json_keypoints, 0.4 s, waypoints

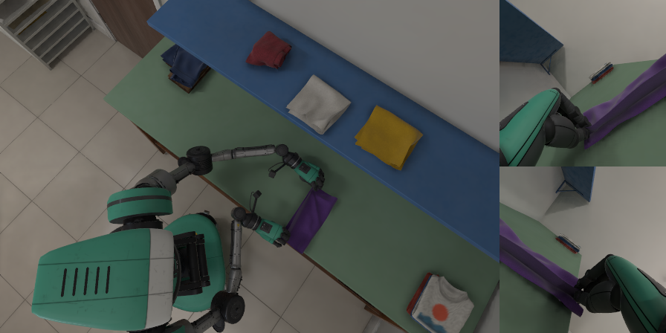R 545 37 29, 51 -38 -77, 62 -46 64, 0, tips 16 42 125, 22 54 127, 5 46 125, -12 47 122, -28 48 110. L 709 205 29, 42 -47 -78, -51 59 -63, 0, tips 11 -39 125, 20 -46 124, 4 -50 127, -13 -47 121, -28 -49 109. Base. Camera 398 17 1219, 4 27 -96, 98 -17 0
{"right": {"points": [484.2, 83.1, 122.0, 538.7, 41.6, 22.9, 551.0, 32.3, 35.7], "thumb": [16.4, 42.4, 124.7], "index": [22.5, 53.9, 126.5], "middle": [4.6, 46.2, 125.3], "ring": [-12.2, 47.3, 121.8], "little": [-27.8, 48.4, 109.6]}, "left": {"points": [659.2, 262.2, 122.0, 704.1, 211.3, 22.5, 714.2, 199.5, 35.1], "thumb": [10.7, -39.3, 124.9], "index": [20.3, -46.4, 124.3], "middle": [4.4, -49.7, 126.6], "ring": [-12.9, -46.8, 121.2], "little": [-27.9, -49.4, 109.2]}, "base": [0.0, 0.0, 0.000]}

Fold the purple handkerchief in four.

{"right": {"points": [488.7, 79.0, 126.4, 536.2, 43.6, 21.2, 553.4, 30.4, 36.8], "thumb": [15.3, 33.4, 124.1], "index": [21.3, 62.0, 126.1], "middle": [3.9, 60.4, 126.2], "ring": [-12.8, 61.1, 122.3], "little": [-28.9, 64.7, 110.1]}, "left": {"points": [663.5, 258.1, 127.4, 702.3, 214.4, 21.8, 716.4, 197.9, 37.1], "thumb": [15.3, -33.3, 123.9], "index": [21.3, -60.6, 126.4], "middle": [3.9, -61.5, 125.6], "ring": [-12.9, -59.3, 121.8], "little": [-28.0, -61.3, 109.8]}, "base": [-0.1, 0.3, 0.000]}
